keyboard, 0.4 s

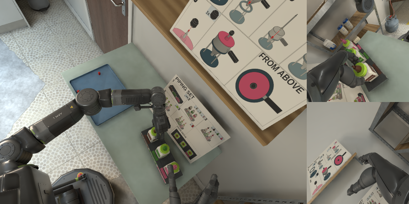R 171 514 43, 21 -11 97, 94 -26 -23, 96, tips 15 -12 123, 21 106 124, 4 106 125, -13 107 122, -28 104 102. L 132 917 285, -1 100 1, -33 -1 94, 49, tips 14 -15 124, 24 -78 125, 6 -79 125, -10 -42 57, -22 -41 51. Base. Camera 1067, 11 89 44, 99 -13 0

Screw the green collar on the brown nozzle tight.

R> a1 w1 L> a1 w1 q38 z4 thumb 1 0 0 index -1 0 0 ring 0 2 5 little 1 1 4
